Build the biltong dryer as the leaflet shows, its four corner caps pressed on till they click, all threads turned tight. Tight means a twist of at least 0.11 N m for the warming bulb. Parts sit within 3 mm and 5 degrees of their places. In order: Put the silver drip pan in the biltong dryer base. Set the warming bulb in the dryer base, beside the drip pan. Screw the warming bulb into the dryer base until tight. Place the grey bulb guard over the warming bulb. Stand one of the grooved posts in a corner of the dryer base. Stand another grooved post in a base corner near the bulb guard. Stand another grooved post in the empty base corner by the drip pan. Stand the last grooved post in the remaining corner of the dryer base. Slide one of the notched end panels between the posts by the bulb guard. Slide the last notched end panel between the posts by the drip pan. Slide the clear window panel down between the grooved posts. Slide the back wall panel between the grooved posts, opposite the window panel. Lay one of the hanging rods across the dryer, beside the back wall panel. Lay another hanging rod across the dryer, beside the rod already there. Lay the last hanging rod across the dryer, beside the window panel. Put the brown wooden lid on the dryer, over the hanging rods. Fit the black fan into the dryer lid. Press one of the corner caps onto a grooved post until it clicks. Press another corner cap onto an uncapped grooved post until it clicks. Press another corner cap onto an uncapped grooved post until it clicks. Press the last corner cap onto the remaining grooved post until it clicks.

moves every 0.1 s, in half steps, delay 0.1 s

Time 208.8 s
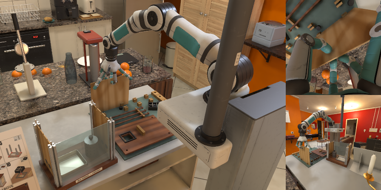C532 R459683581495600508446491584023t500481632i613463629m511516632r488516632l386463629e520568510

R503496500t500503501m498497501r503497501
Rt500503501m498497501r502498501
Rt500504501r503496501
Rt500505500i503499497m497496500r503496500
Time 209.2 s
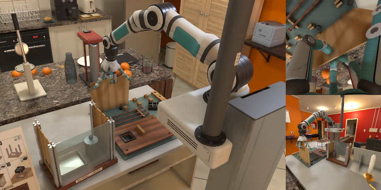C532 R459683581495600508446491584016t500485632i610465632m509513633r490513633l392465633e520568510

Rt500505500m497496500r503496500
Rt500505500m497496500r503495500
Rt500505500m497496499r503495499
Rt500499500m499500499r504495500
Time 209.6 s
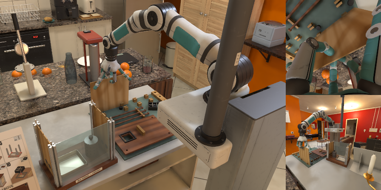C532 R459683581495600508446491584005t500490633i610465632m507509633r493509633l392465633e520568510

Rt500504496i502499498m496496496r504496496l497499497
Rt500511490i499500501m493491491r507492490l499500499
Rt500516486i496501503m490488487r509488485l502501502
Ri494502505m490488487l504501504
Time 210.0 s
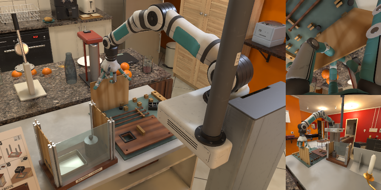C532 R459683581495600508446491584003t500491632i609465633m506508633r494507634l393465634e520568510

Ri493502505m490487487r510487486l505501504
Ri494502505
Ri494502504l504502503
Ri494502504l503501502
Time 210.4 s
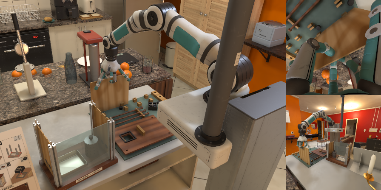C532 R459683581495600508446491584003t500492632i602467638m506508633r494507634l398466638e520568510

Ri497501502
Ri496501502l502501501
Rl503501502
hold
Rt500515487i496501502l504501502
Rl502501501
hold
Ri497501501r510487485l502501501
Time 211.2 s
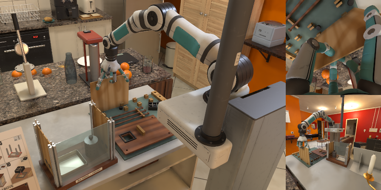C532 R459683581495600508446491584003t500492632i592470644m506508633r494508634l405469643e520568510

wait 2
R504474499i499501501l503501501
R503446497
R500426492
R496420479i499500500m490486486l502501501
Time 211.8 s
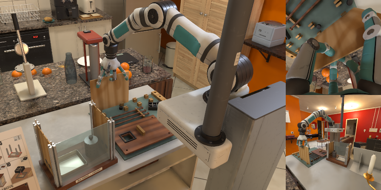C532 R459678581495600508446490584003t500492632i590471645m506508633r494508634l409471644e521564509

R486420460
R480426443500498500500
R476430431
R472432424500498500500
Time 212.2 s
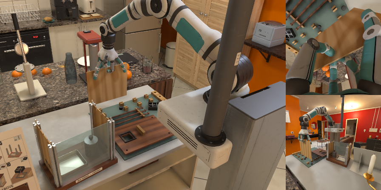C532 R456662573495600508446490583002t500492632i589471645m506508633r494508634l410471645e522552502

R470434419499496499500
R470438419
R472440418499498501500
R470440417499498501500
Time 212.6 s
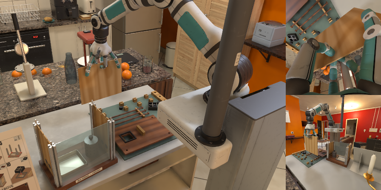C532 R449648556495600508444490582002t500492632i589471645m506508633r494508634l411471645e522540491

R469440415
R469444415499496499500
R470446414
R470446414500496500500
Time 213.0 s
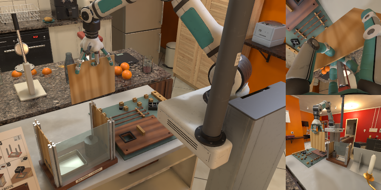C532 R442636538495600508442490581002t500492632i589471645m506508633r494508634l411471645e523532481

R469446412
R469448412497498500500
R469450412497498500500
R468452411500496500500
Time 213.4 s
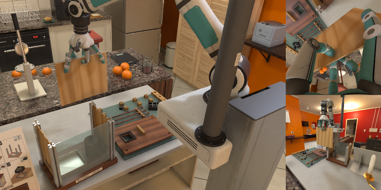C532 R434625519495600508441490580002t500492632i589471645m506508633r494508634l411471645e524527471

R469454409500496500500
R469456409
R470464414499498501500
R473474422
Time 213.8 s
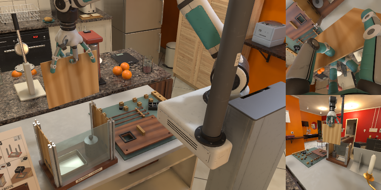C532 R426616500495600508439490579002t500492632i589471645m506508633r494508634l411471645e524525463

R482488442500498500500
R487502462
R496520479
R500528489499498501500
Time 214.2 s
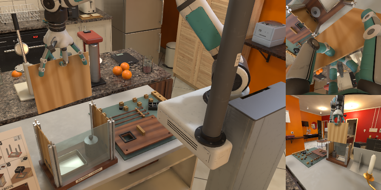C532 R421613486495600508438490578002t500492632i589471645m506508633r494508634l411471645e522526459

R503520494t500514488m491486485
hold
hold
hold
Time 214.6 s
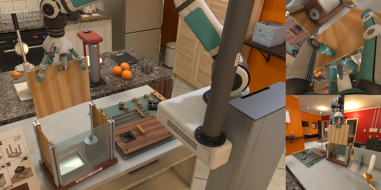C532 R421618485494600507438491577002t500492632i589471645m506508633r494508634l411471645e520526459

R504506499499502499500
R504512499
R504510499
R504500499499500501500
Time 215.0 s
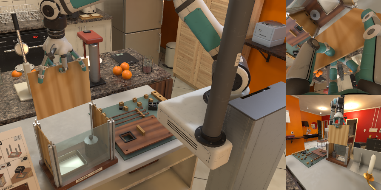C532 R421620485495600507438492578002t500492632i589471645m506508633r494508634l411471645e520527459

hold
hold
R504498501
R504500501
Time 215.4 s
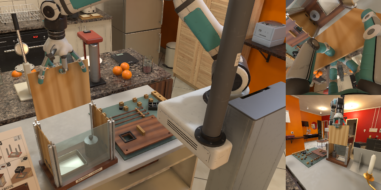C532 R421620485495600506438492578002t500492632i589471645m506508633r494508634l411471645e520527459

R503502500
R504506499
R504506499
R504506499
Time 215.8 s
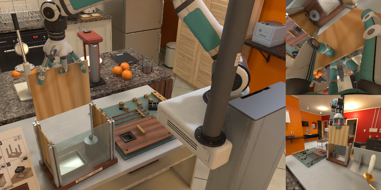C532 R421621485495600506438492578002t500492632i589471645m506508633r494508634l411471645e519527459

R504508499
R506508500
R506508500
R503508500
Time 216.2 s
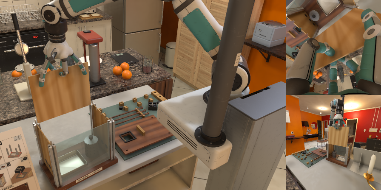C532 R421623485495600506438492578002t500492632i589471645m506508633r494508634l411471645e519528459

R503506500
R504502499
hold
R504496499
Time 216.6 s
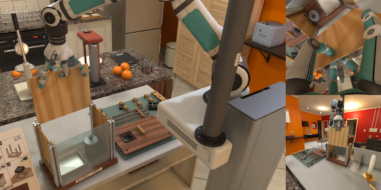C532 R421625485495600506438492578002t500492632i589471645m506508633r494508634l411471645e518528459

hold
R503500500t500513490r509487486
R504520499t500511492m492487488r508489488
R504542499t500509493m493488489r507490489
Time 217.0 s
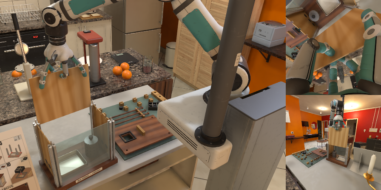C532 R421626485494600506438492578002t500492632i589471645m506508633r494508634l411471645e518528459

R504558499t500508494m494489490r507490490
R504564499r506491490
R504568499t500507495m494490490r506492492
R503566500r506493492
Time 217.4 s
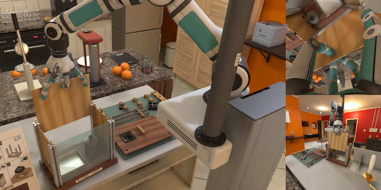C532 R421640485495600506438492578002t500492633i589471645m506508633r494508634l411471645e515532460

R504566499m495490491
R504568499t500506496r505493493
R504568499
R504566499
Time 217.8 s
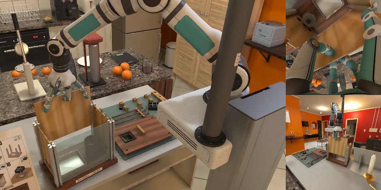C532 R421655485495600506438492578003t500491633i589471645m506507633r494507634l411471645e510537461

R504560499
R504554499
R504544499
R504536499
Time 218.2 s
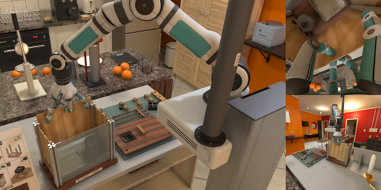C532 R421668485495600506438492578003t500491633i589471645m506507633r494507634l411471645e505544462

R503532500
R503530500
R503524500
R504516499
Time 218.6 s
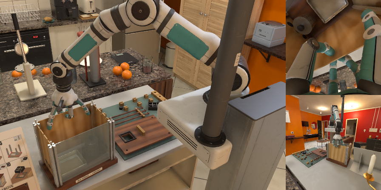C532 R421676485495600506438492578003t500491633i589471645m506507633r494507634l411471645e502548463

R504506499
hold
hold
hold
Rt500503498m497495496r503497497
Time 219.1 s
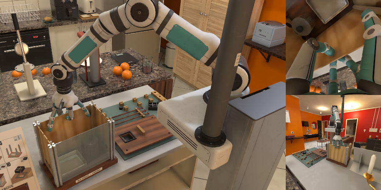C532 R421677485494600506438492578003t500491633i589471645m506507633r494507633l411471645e501549463

Rt500500501m500499500r500499500
Rt500499500m500501500r500501500
Rt500499500m501501500r500501500
Rt500499499r500501499
Rt500499499m501501499r499501499
Rt500494499i502499499m502504499r497504499l498499499
Rt500491500i512496494m504507500r496506500l488496493
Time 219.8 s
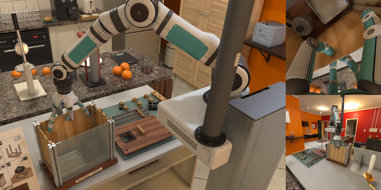C532 R421678485495600506438492578007t500489633i589471645m508509633r493509634l411471645e501550463

Rt500492500i516495491m504507500r496507499l487495492
Ri518494488l487496492
Rm501502500l488496492
Ri508497493l490497493
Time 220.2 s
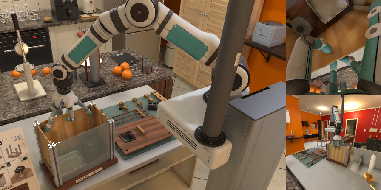C532 R421678485495600506438492578022t500481633i603466637m511515632r489515632l398467638e501550463

Ri505499496l493497494
Ri503499497
Rl498499498
hold
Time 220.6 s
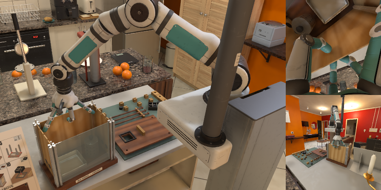C532 R421678485495600506438492578024t500480632i612464630m512516632r488516632l389464631e501550463

Ri501500499
hold
R503488500
R503470500
R504458499
R504456499
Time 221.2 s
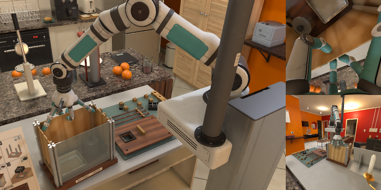C532 R421675485495600506438492578024t500480632i613464629m512516632r488516632l388463630e502548463

R504468499
hold
hold
hold
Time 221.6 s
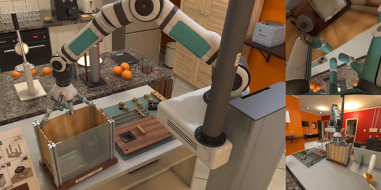C532 R421669485494600506438492578024t500480632i613464629m512516632r488516632l388463630e504545463

hold
Rt500497503m502502503r498502503
Rt500482512m510514512r491512510
Rt500461517m525535518r475535518
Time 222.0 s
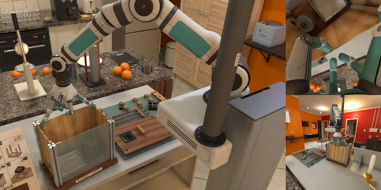C532 R421669485495600506438492578027t500478634i613464629m513517634r487517634l388463630e504545463

Rt500441511m534547512r466547513
Rt500449502m531542502r469543503
Rt500468497m519527496r481527496
hold
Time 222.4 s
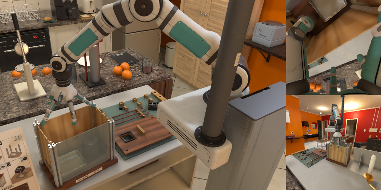C532 R421669485495600506438492578147t500417648i613464629m547565649r453565649l388463630e504545463

hold
hold
R503478503499500499500t500506500m499497500r502497500
R504462510t500510500m496494500r504494500
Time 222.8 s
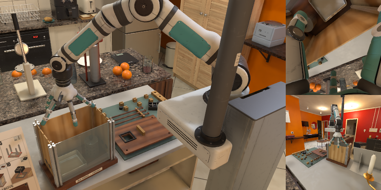C532 R421669485495600506438492578158t500410647i613464629m552573647r448573647l388463630e504545463

R510460524497502497500t500511500m495492500r506492500
R514472540497502497500t500509499m494492499r506492499
R517490559496502496500t500507499m494492499r506491499
R521506575494502497500t500505500m494492500r506491500
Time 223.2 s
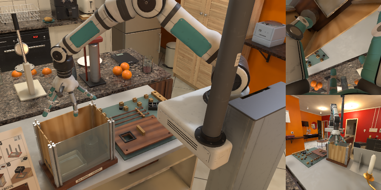C532 R423662491497600504439495579138t500424647i613464629m546563647r455562647l388463630e507542465

R525522585493504496500t500505500m494492500r506491500
R528530591493504496500t500506500m493491500r506491500
R534538588494502494500t500507500m493491500r507491500
R539542582494502494500t500508500m493491500r507491500
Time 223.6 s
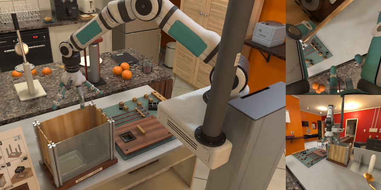C532 R428668510500600499441501580116t500431647i613464629m538553647r462552646l388463630e506548475

R549546575493502496500t500503500m493491500r507491500
R555550569494504497500t500497500m493490500r507490500
R563554567496502496500m493490500r507490500
R579564565496498496500m493490500r507490500
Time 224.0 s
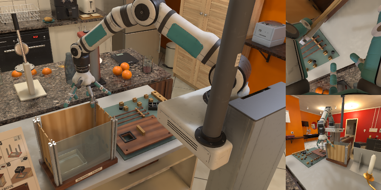C532 R436677523504600492444509583105t500420645i613464629m530542647r471541646l388463630e507555485

R586570561497496497500m493490500r507491500
R589566555499496499500m493490500r507491500
R586564544499494499500m493490500r507490500
R588564537497494497500m493490500r507490500
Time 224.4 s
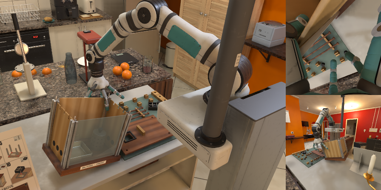C532 R453689534508599487448515584090t500416644i613464629m522530647r479530647l388463630e510560495

R592572530499492496500m493490500r507490500
R590578523500492497500m493490500r507490500
R572572516m493491500r506491500
R554562509508494494500t500515502i499500501m499499498r500499498
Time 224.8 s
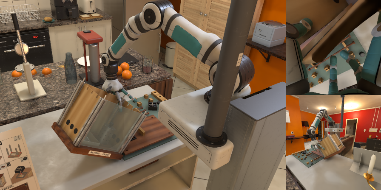C532 R469697540507597477449523583066t500424645i613464629m514519647r487519647l388463630e515564503

R534550500t500516501i496501504m500500497r500501497l502501502
Rt500518501i495502505m500499498r500500498l503501503
Rt500518501i494502505m498497499r502498499l504501503
Ri497501502l503501503
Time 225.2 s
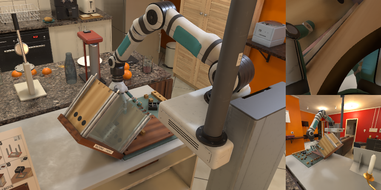C532 R474701541505596474448525582060t500428645i609465632m512517645r488517644l390464631e518566507

Rr501498500
Ri497501502l503501503
R507528496521494487500l502501501
hold
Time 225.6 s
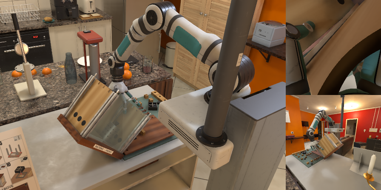C532 R474701541505596473448525582056t500429645i606466635m510514644r489515644l393465634e518566507

Rl499500499
Ri499500501
hold
hold
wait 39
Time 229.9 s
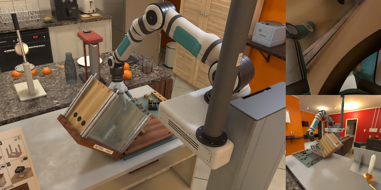C532 R474701541506596473448526582055t500429645i603466637m510514644r489515644l395466636e518566507

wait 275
Rt500514501m502503501r498503501l497499498
Rt500509502i504499497m513518505r488517505l496499497
Rt500503501i508497493m523532504r477532504l496499496
Rt500500501i509497492m524534502r475535501l495498495
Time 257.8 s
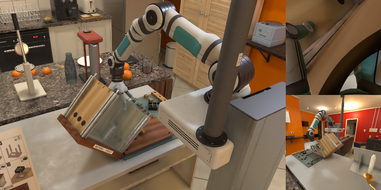C532 R474701541505596474448525582070t500429645i605466636m517523647r483523648l392465633e518566507

Rm521529498r479529498
Rl495498495
Rt500503502l497499498
Rt500504502
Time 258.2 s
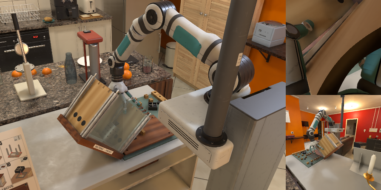C532 R473700541505597475448524582125t500426645i613463629m540555647r460556647l391464633e518565507

R510530493t500505502l496499496
R510530493l497499497
Rt500506502
Rt500507502
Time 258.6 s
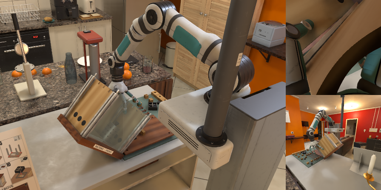C532 R474700541505597475448524582128t500426646i613463629m541557647r458557647l387463629e518566507

Rt500508502
hold
Rt500509502
hold
Rt500510502
hold
Rt500511502
hold
Rt500512502
hold
Rt500513503
hold
Rt500513502
hold
Rt500513502
hold
Rt500513501
hold
Rt500514501
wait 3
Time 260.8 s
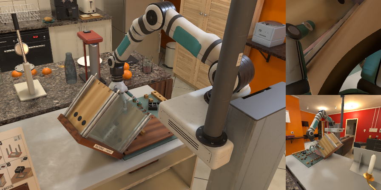C532 R474700541506596474448525582126t500428647i613463629m542557647r458557647l387463629e518566507

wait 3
R506526494520496489500
R506522494518496490500
R503520494
R503516494517496492500
R503514494516498493500
R503512494
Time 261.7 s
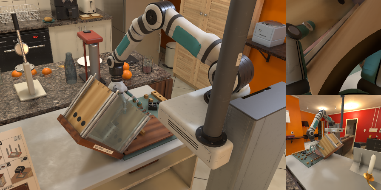C532 R474700541507596474449526582126t500429647i613463629m542557647r458557647l387463629e518566507

R503510494513498496500
R501508496510500496500t500512501
R503506497
R501504499508500500500
